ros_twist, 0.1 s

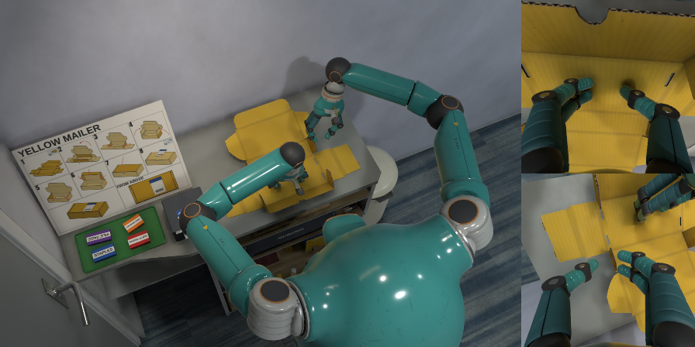R 506 -127 945, -19 26 -95, 21 95 21, 26, tips 0 -22 146, 12 21 146, -12 21 147. L 440 18 869, 18 -2 -98, 1 100 -2, 37, tips 0 25 144, 12 -28 144, -12 -30 146. Base. Camera -247 338 2332, 45 -16 -88, -39 -92 -4

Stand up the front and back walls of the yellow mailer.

right_twist: {linear: {x: 0.007, y: 0.032, z: -0.030}, angular: {x: -0.25, y: 0.02, z: 0.42}}
right_gripper: {position: 0.026}
right_thumb: {thumb_x: 0.000, thumb_y: 0.000, thumb_z: 0.000}
right_index: {index_x: 0.000, index_y: 0.000, index_z: 0.000}
right_middle: {middle_x: 0.000, middle_y: 0.000, middle_z: 0.000}
left_twist: {linear: {x: 0.000, y: 0.000, z: 0.000}, angular: {x: 0.00, y: 0.00, z: 0.00}}
left_gripper: {position: 0.044}
left_thumb: {thumb_x: 0.000, thumb_y: 0.000, thumb_z: 0.000}
left_index: {index_x: 0.000, index_y: 0.000, index_z: 0.000}
left_middle: {middle_x: 0.000, middle_y: 0.000, middle_z: 0.000}
cmd_vel: {linear: {x: 0.000, y: 0.000}, angular: {z: 0.00}}
